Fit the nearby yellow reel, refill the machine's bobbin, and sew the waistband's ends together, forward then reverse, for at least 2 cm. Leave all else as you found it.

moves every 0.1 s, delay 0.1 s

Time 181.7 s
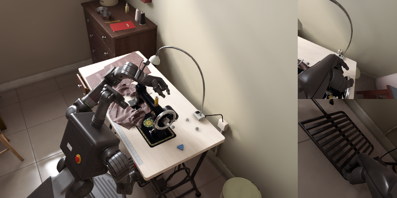C542 R479969515490599490569514571000t513541624i522544623m505545622r490543556l478541551e462861447 L519719498559554440444474421018t516476624i515430625m507456574r491460566l478461560e445736558

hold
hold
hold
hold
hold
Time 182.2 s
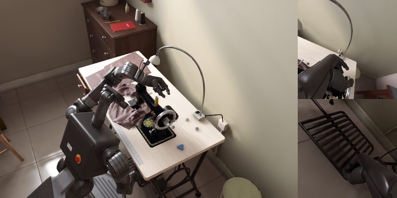C542 R479969515490599490569514571000t513541624i522544623m505545622r490543556l478541551e462861447 L519719498559554440444474421018t516476624i515430625m507456574r491460566l478461560e445736558

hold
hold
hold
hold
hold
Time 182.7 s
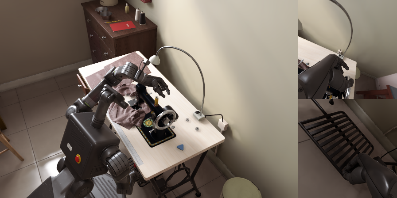C542 R479969515490599490569514571000t513541624i522544623m505545622r490543556l478541551e462861447 L519719498559554440444474421018t516476624i515430625m507456574r491460566l478461560e445736558

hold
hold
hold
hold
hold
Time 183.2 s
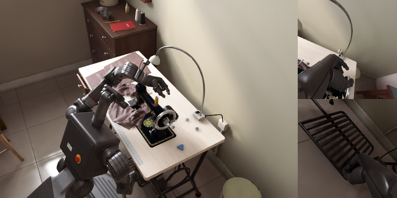C542 R479969515490599490569514571000t513541624i522544623m505545622r490543556l478541551e462861447 L519719498559554440444474421018t516476624i515430625m507456574r491460566l478461560e445736558

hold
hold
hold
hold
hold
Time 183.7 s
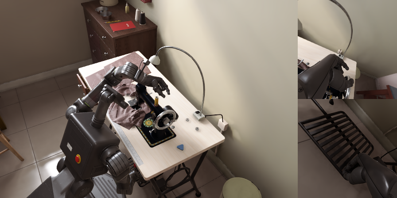C542 R479969515490599490569514571000t513541624i522544623m505545622r490543556l478541551e462861447 L519719498559554440444474421018t516476624i515430625m507456574r491460566l478461560e445736558

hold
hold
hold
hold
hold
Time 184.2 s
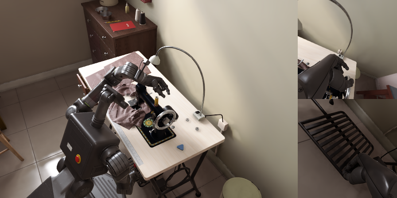C542 R479969515490599490569514571000t513541624i522544623m505545622r490543556l478541551e462861447 L519719498559554440444474421018t516476624i515430625m507456574r491460566l478461560e445736558

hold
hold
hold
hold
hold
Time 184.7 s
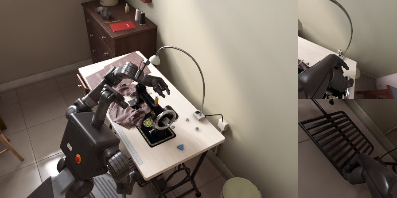C542 R479969515490599490569514571000t513541624i522544623m505545622r490543556l478541551e462861447 L519719498559554440444474421018t516476624i515430625m507456574r491460566l478461560e445736558

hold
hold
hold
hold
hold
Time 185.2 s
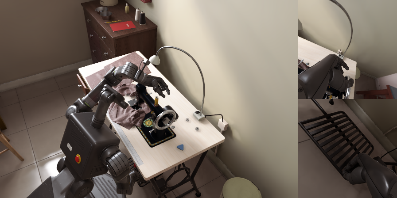C542 R479969515490599490569514571000t513541624i522544623m505545622r490543556l478541551e462861447 L519719498559554440444474421018t516476624i515430625m507456574r491460566l478461560e445736558

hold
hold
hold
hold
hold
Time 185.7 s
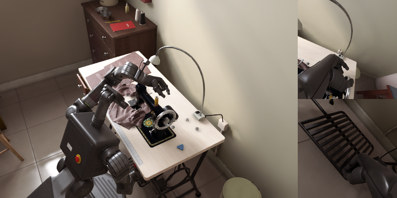C542 R479969515490599490569514571000t513541624i522544623m505545622r490543556l478541551e462861447 L519719498559554440444474421018t516476624i515430625m507456574r491460566l478461560e445736558

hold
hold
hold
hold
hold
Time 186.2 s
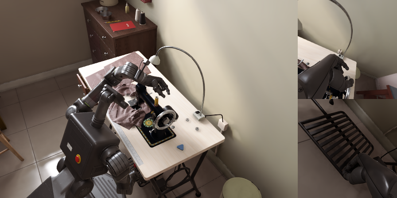C542 R479969515490599490569514571000t513541624i522544623m505545622r490543556l478541551e462861447 L519719498559554440444474421018t516476624i515430625m507456574r491460566l478461560e445736558

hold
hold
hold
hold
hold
